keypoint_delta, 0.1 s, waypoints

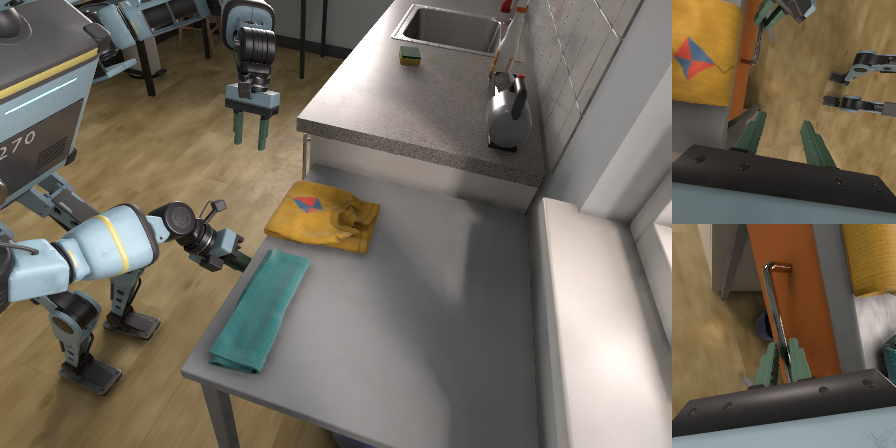R -138 713 623, 66 74 14, 75 -62 -25, 16. L -160 527 850, -8 97 -25, -95 0 31, 49. Base. Camera 1437, 5 67 74, 100 -8 0

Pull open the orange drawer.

R500499500510491496487511503 L500500500500500500500500500 B500499500
